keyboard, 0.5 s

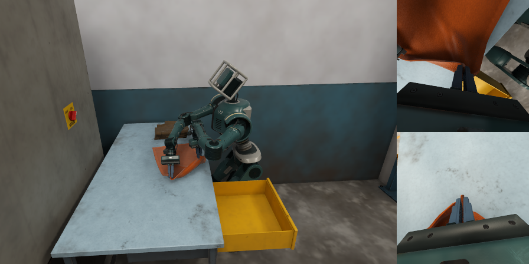R -175 845 1250, 4 74 -67, -100 3 -2, 5. L -3 776 1367, 5 100 -4, 90 -3 43, 5. Base. Camera 1686, 0 41 91, 100 1 0

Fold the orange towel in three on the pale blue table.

R> a12 r46 w44 k2 q2 j1 x5 L> a2 r7 w18 k2 e7 j2 x5
